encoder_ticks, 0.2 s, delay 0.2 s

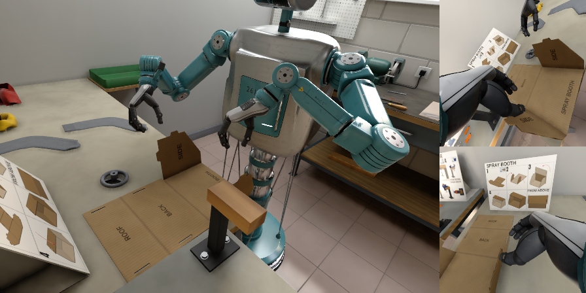R joints 19 38 -1 125 55 -83 65, 461 -220 196, 3 71 -70, 93 -27 -24, 46, tips 15 17 124, 21 77 125, 4 79 125. L joints 68 38 -60 136 51 -89 45, 393 72 224, 4 1 -100, -78 63 -3, 37, tips 15 -21 125, 21 -72 126, 4 -73 125. Torso joints 337. Base. Camera 942 394 588, -71 -48 -52, -61 79 9
2260,2485,2040,3472,2679,1107,2790,46,15,17,124,21,77,125,4,79,125,2817,2475,1365,3595,2634,1037,2562,37,15,-21,125,21,-72,126,4,-73,125,337,0,0,2048

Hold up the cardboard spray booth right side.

2247,2408,2065,3412,2583,1179,2890,42,15,17,124,21,76,125,4,76,125,2919,2305,1252,3562,2562,945,2520,31,15,-23,124,21,-70,125,4,-71,125,337,0,0,2048
